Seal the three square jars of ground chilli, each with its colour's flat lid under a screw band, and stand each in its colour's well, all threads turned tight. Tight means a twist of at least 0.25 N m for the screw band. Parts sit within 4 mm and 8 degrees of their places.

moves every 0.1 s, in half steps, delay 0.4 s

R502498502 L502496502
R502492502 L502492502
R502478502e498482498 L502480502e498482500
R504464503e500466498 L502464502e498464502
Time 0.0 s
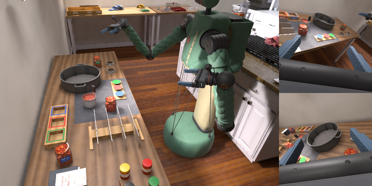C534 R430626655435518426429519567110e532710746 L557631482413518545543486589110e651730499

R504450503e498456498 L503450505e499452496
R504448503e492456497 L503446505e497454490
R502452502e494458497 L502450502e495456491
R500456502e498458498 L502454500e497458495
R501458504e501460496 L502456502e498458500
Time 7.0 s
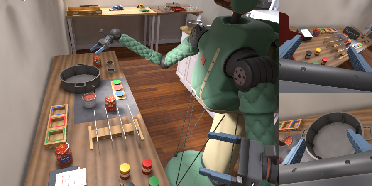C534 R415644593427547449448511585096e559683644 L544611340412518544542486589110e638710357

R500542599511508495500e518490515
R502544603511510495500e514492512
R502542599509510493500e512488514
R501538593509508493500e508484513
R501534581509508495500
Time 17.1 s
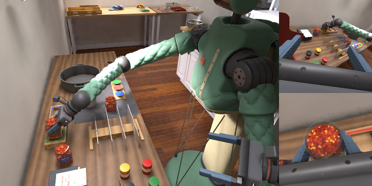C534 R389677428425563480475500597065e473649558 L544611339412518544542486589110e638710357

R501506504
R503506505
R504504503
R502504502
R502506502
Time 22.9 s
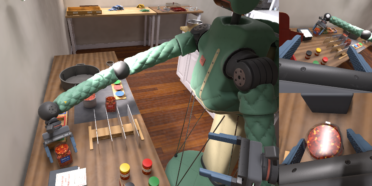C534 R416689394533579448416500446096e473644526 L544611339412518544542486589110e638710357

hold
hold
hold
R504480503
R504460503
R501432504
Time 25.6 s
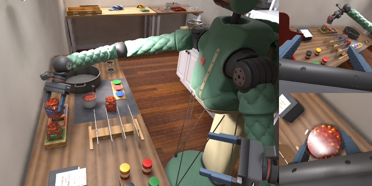C534 R397651432480579441405500532065e469629574 L544611339412518544542486589110e638710357

R475500563500538500500
R475500563500536500500
R475502565500538500500
R477506563500538500500
R479514564500536500500
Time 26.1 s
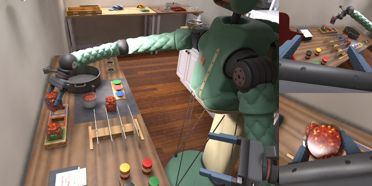C534 R389653450459579453425500566065e472629586 L544611339412518544542486589110e638710357

R477524563500536500500
R478538560500536500500
R480550554500532502500
R488566543500524500500
R494572527500514500500
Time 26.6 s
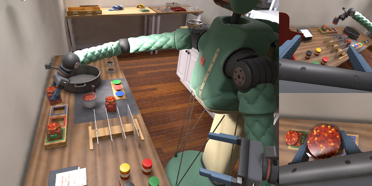C534 R382655466447579468449500586065e474630592 L544611339412518544542486589110e638710357

R498558512
R501538504500502500500
R504514503
hold
hold
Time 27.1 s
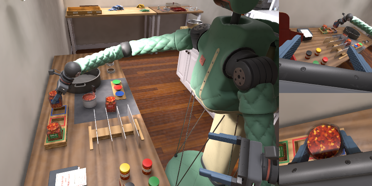C534 R377672478441579483473500596065e477638594 L544611339412518544542486589110e638710357

hold
R501496504
R501500504
R501504504500502502500
R501506504
R501506504
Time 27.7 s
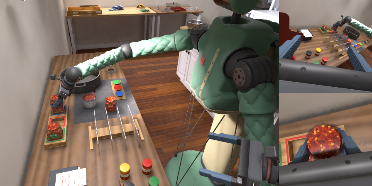C534 R377677479441579484474500596065e478640594 L544611339412518544542486589110e638710357

R502504502e495498491
R502504502
R502504502
R504508503
R502506502
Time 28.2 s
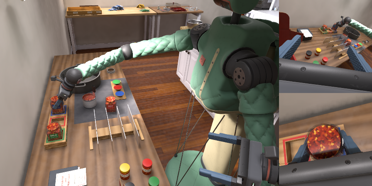C534 R377680479440578484475500597065e479642594 L544611339412518544542486589110e638710357

R502506502
R504506503
R504506503
R502504502
R502508502500500500521
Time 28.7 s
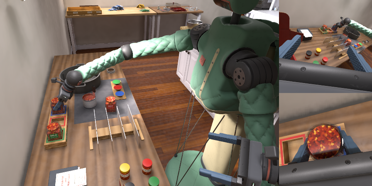C534 R377683479440578484475500597065e479642594 L544611339412518544542486589110e638710357

hold
hold
hold
R502500502
hold
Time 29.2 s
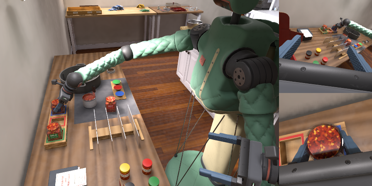C534 R377686479440578484475500597065e479643594 L544611339412518544542486589110e638710357

hold
hold
R502480502
R502462502
R504436503
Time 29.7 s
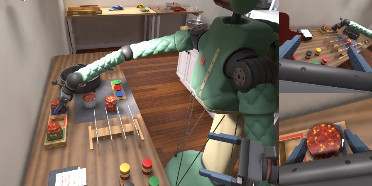C534 R377686479440578484475500597086e479643594 L544611339412518544542486589110e638710357

R508418503500498500500
R519402507502490498500
R539404511505482495510
R564420519505470493500
R586446524505458491500e516464559
R599468528506450489500
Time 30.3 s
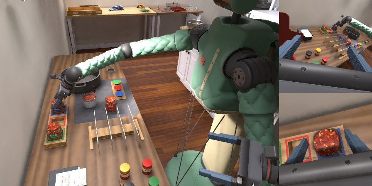C534 R377674479440578484474500597086e478639595 L544611339412518544542486589110e638710357

R605488529505448491500
R609500529503446492500
R611504529501444494500
R611504529497444495500
R613504530497442495500
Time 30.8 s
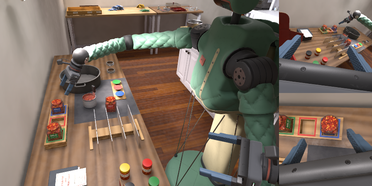C534 R396656484453583471445498583096e482628610 L544611339412518544542486589110e638710357

R613504532494444497500
R611508531492444499500
R605514529490446501500e551506555
R601526528488450502500e550508547
R582542523490460501500
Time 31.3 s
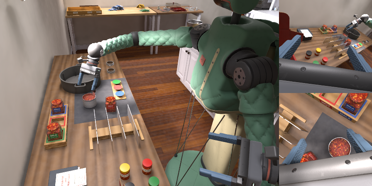C534 R425657491476585453411500545096e494628629 L544611339412518544542486589110e638710357

R560556516492472501500
R531550508494486501500
R514540504498494500500
R504520501
hold
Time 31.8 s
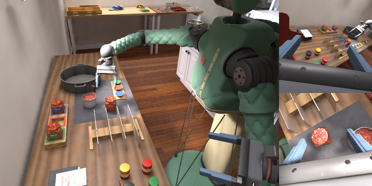C534 R452663499500580440400500501096e508629644 L544611339412518544542486589110e638710357

hold
hold
hold
hold
R502498500
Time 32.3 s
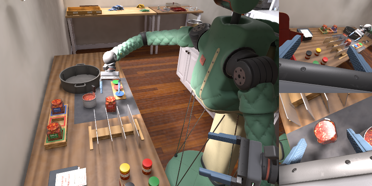C534 R456672500504579439400500494096e512633645 L544611339412518544542486589110e638710357

hold
R502498500
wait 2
R503508494
R504522488
R503538480
R503548476498500500500
R506550473
R505542476
R505534480
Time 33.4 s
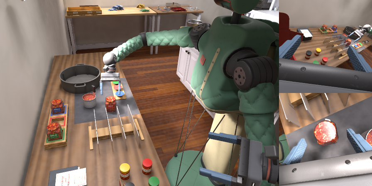C534 R457674498504579439400500494096e511634644 L544611339412518544542486589110e638710357

R502524486
R501512494
R502502498
hold
R502498502500500500460
